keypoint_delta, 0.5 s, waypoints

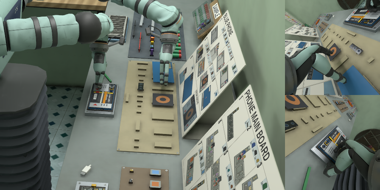R -101 834 1448, 1 99 11, -5 11 -99, 25, tips 13 13 91, 14 64 88, 5 37 63. L 115 801 1469, 0 100 -1, 4 1 100, 81, tips 13 9 103, 18 -87 105, 4 -89 105. Base. Camera 853, 3 52 86, 100 -5 0

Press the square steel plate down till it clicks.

R502498499499498509499501501t500500499i499505508m501500499 L501500501501501499501501499t500500501i500498500m500500500 B500500500
